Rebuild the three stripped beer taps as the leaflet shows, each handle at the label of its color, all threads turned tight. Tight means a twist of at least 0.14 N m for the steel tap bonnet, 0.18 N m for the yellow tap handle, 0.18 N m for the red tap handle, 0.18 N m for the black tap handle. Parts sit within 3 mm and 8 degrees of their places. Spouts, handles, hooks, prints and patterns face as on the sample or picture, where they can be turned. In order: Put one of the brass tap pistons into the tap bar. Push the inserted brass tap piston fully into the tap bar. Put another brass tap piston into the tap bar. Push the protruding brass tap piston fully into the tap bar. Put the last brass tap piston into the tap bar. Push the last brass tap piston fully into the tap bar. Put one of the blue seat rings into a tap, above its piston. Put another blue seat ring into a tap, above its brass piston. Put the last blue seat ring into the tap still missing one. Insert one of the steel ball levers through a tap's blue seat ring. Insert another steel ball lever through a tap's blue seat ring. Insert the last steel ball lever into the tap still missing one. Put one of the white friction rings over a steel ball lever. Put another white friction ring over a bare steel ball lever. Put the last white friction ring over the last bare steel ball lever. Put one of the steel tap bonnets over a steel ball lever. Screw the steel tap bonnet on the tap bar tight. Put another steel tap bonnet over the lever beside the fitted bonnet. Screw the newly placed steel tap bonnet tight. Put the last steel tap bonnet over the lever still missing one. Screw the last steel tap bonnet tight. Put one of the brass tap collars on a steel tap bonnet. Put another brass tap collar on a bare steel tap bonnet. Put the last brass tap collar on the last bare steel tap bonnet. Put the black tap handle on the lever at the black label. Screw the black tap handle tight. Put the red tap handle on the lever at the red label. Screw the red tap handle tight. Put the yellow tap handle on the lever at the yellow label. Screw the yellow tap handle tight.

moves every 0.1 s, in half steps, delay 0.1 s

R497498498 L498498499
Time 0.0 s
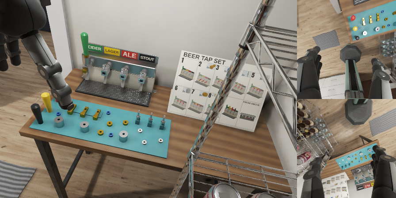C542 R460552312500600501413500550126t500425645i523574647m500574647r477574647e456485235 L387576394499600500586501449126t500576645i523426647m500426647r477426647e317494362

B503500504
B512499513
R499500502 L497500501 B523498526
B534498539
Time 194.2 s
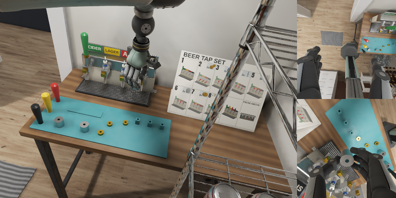C542 R504619415500600500445500416030t500477645i523518646m500524647r477518646e508516348 L357535439499600499599501483126t500576645i523426647m500426647r477426647e302454385

R506462538500466500500
R506460541500464500500r500499500e475478541
R506460541500464500500t500508498i500499500e471474543
R506462545501466498500
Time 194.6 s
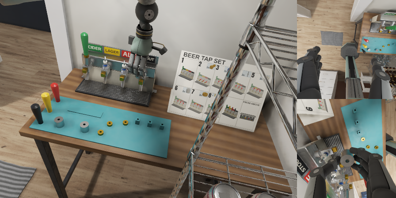C542 R505612423500600500466500406029t500478645i523516645m500524647r477517645e505513353 L357535439499600499599501483126t500576645i523426647m500426647r477426647e302454385

R508470549501470498500
R509486554500476500500
R508500556500484500500t500507498i500501500m500491497
R506508545t500506498
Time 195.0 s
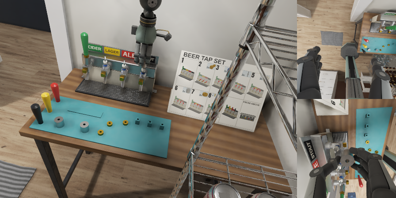C542 R508607434499600500488500401029t500477645i523516645m500524647r477517645e497510364 L357535439499600499599501483126t500576645i523426647m500426647r477426647e302454385

R503508531501498498500i500501501m500491498
R501502513m500490497r500501500
Rm500489497
R497496493
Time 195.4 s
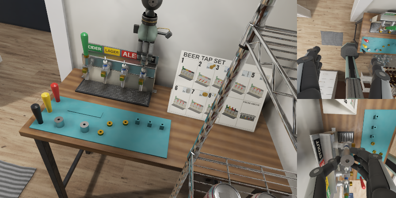C542 R509609442500600500491500400030t500478645i523517646m500525647r477517645e489514372 L357536439499600499599501483126t500576645i523426647m500426647r477426647e302454385

Rt500505499m500490498
hold
hold
Rm500491498
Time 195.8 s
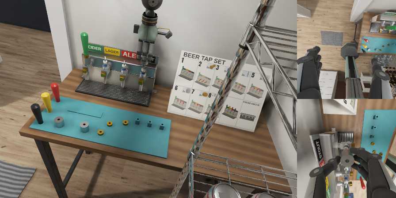C542 R509609441500600501491500400030t500477645i523517646m500524647r477518645e489514372 L357535439499600499599501483126t500576645i523426647m500426647r477426647e302454385

Rt500505499i500501500m500492498
R497496493t500504499r500501501
R496496492
Ri500501500m500493498
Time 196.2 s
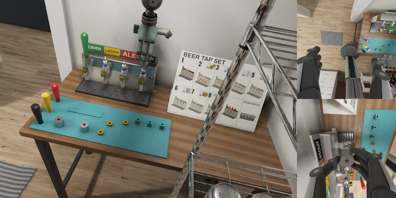C542 R509609441500600500491500400030t500477645i523518646m500524647r477518646e490513372 L357535439499600499599501483126t500576645i523426647m500426647r477426647e302454385

Rt500503499
hold
hold
Rt500505499m500492498
hold
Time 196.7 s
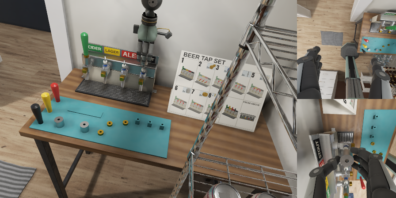C542 R509609441500600500491500400030t500476645i523518646m500524647r477519646e490513372 L357535439499600499599501483126t500576645i523426647m500426647r477426647e302454385

Ri500499500
Rt500506499m500491498
Rm500492498
Rt500505499
Rt500503499i500501500m500493498
R498504499m500494499r500501500
R497514501
R497526501t500503499i500501501m500495499
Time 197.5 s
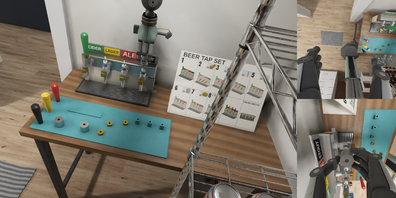C542 R509610441500600500491500400030t500476646i523518646m500524647r477519646e489514372 L357535439499600499599501483126t500576645i523426647m500426647r477426647e302454385

R496530499i500501500
R495528497m500494498
R498520496
R498514496t500504499m500493498
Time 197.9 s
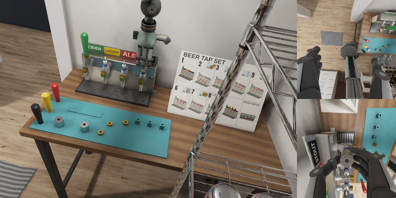C542 R509616442500600500491500400030t500476646i523519646m500524648r477520646e488518374 L357535439499600499599501483126t500576645i523426647m500426647r477426647e302454385

R498508496t500505498i500499500m500493498r500499500
R496510495t500506498m500492498
R496514495
R495516497t500506498i500499500r500499499
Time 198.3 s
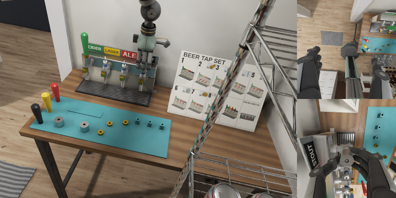C542 R509620442500600500491500400030t500476645i523518646m500524647r477519646e487521374 L357535439499600499599501483126t500576645i523426647m500426647r477426647e302454385

R497514498
R497508498
hold
Rt500507498m500491497
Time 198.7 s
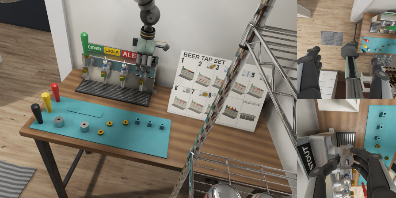C542 R509623442500600500491500400030t500477645i523518646m500524647r477518645e486523375 L357535439499600499599501483126t500576645i523426647m500426647r477426647e302454385

Ri500499499r500499500
Ri500499500
Rt500508498m500490498
Ri500499500r500499500
hold
R496496495500502500500t500507498m500491498
R498496496500516500500t500506498m500492498r500501500
R498498496500532500500i500501500
